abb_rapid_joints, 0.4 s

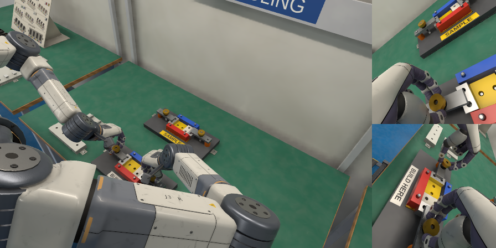R joints 57 47 -98 102 81 -32 -35, 413 -105 80, -1 -1 -100, 12 99 -1, 23, tips 15 28 124, 24 65 126, 6 66 125, -10 40 62, -21 40 56. L joints 62 30 -115 114 13 -81 116, 415 92 79, 0 0 -100, -99 -14 0, 22, tips 16 -28 124, 24 -66 125, 6 -65 125, -10 -40 64, -21 -40 58. Torso joints 856. Base. Camera 74 -478 832, 58 42 -70, 62 -79 4
T_ROB_R: MoveAbsJ [57.1,46.7,-98.1,101.7,81.4,-32.0,-34.9], vmax, fine, tool0;
T_ROB_R: g_MoveTo 22.5;
T_ROB_R: Set_thumb [15.3,27.8,124.0];
T_ROB_R: Set_index [23.8,64.9,125.8];
T_ROB_R: Set_middle [5.8,65.7,125.4];
T_ROB_R: Set_ring [-9.5,40.4,62.1];
T_ROB_R: Set_little [-20.8,39.7,56.0];
T_ROB_L: MoveAbsJ [62.2,30.3,-115.4,113.8,13.1,-81.3,115.5], vmax, fine, tool0;
T_ROB_L: g_MoveTo 22.5;
T_ROB_L: Set_thumb [15.7,-28.0,123.8];
T_ROB_L: Set_index [23.6,-66.1,124.8];
T_ROB_L: Set_middle [5.8,-64.8,124.6];
T_ROB_L: Set_ring [-9.8,-40.1,63.8];
T_ROB_L: Set_little [-21.1,-39.6,57.6];
Set_torso [856.4];
Set_base [0.0,0.0,0.0];

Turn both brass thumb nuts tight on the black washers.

T_ROB_R: MoveAbsJ [31.3,47.3,-73.1,112.7,28.1,-44.9,26.5], vmax, fine, tool0;
T_ROB_R: g_MoveTo 7.4;
T_ROB_R: Set_thumb [16.9,43.2,119.5];
T_ROB_R: Set_index [22.1,54.7,122.8];
T_ROB_R: Set_middle [5.5,57.4,122.2];
T_ROB_R: Set_ring [-9.5,40.5,58.2];
T_ROB_R: Set_little [-20.8,39.7,54.0];
T_ROB_L: MoveAbsJ [71.8,37.4,-125.8,114.3,5.9,-48.8,92.7], vmax, fine, tool0;
T_ROB_L: g_MoveTo 7.5;
T_ROB_L: Set_thumb [15.7,-37.0,121.8];
T_ROB_L: Set_index [22.6,-60.1,123.8];
T_ROB_L: Set_middle [5.8,-59.8,122.6];
T_ROB_L: Set_ring [-9.8,-40.1,59.4];
T_ROB_L: Set_little [-20.9,-40.0,54.2];
